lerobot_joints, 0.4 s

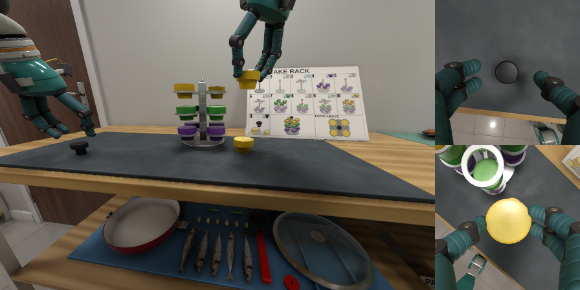R joints 144 68 -106 107 -71 63 -56, 532 -115 201, 31 18 -93, 50 -86 0, 44, tips 0 -31 145, 12 30 147, -12 30 147. L joints 118 84 -99 107 -91 58 -51, 567 294 72, 35 -6 -93, -18 -98 -1, 59, tips 0 39 145, 12 -37 146, -12 -38 146. Torso joints 417. Camera 193 -10 143, 95 -10 -30, -11 -99 0
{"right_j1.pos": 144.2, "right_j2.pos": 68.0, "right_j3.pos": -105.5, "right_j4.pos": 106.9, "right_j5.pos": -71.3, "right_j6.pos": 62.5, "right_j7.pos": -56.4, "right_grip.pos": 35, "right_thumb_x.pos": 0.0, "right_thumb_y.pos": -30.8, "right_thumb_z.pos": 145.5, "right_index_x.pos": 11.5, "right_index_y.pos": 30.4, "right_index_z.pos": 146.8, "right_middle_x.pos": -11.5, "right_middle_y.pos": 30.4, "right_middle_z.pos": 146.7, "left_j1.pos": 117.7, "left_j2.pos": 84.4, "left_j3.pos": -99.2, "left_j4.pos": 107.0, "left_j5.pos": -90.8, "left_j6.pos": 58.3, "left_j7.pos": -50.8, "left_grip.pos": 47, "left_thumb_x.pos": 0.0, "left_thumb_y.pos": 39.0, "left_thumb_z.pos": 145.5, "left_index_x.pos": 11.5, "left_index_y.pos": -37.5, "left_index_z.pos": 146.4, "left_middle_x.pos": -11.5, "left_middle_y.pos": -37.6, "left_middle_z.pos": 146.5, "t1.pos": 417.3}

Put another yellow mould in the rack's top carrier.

{"right_j1.pos": 142.3, "right_j2.pos": 55.4, "right_j3.pos": -103.7, "right_j4.pos": 93.0, "right_j5.pos": -68.9, "right_j6.pos": 62.8, "right_j7.pos": -57.7, "right_grip.pos": 24, "right_thumb_x.pos": 0.0, "right_thumb_y.pos": -22.2, "right_thumb_z.pos": 143.8, "right_index_x.pos": 11.5, "right_index_y.pos": 22.7, "right_index_z.pos": 145.6, "right_middle_x.pos": -11.5, "right_middle_y.pos": 24.1, "right_middle_z.pos": 145.8, "left_j1.pos": 117.9, "left_j2.pos": 84.6, "left_j3.pos": -99.1, "left_j4.pos": 107.2, "left_j5.pos": -90.7, "left_j6.pos": 58.4, "left_j7.pos": -50.7, "left_grip.pos": 48, "left_thumb_x.pos": 0.0, "left_thumb_y.pos": 39.5, "left_thumb_z.pos": 145.5, "left_index_x.pos": 11.5, "left_index_y.pos": -37.8, "left_index_z.pos": 146.4, "left_middle_x.pos": -11.5, "left_middle_y.pos": -37.9, "left_middle_z.pos": 146.5, "t1.pos": 416.5}
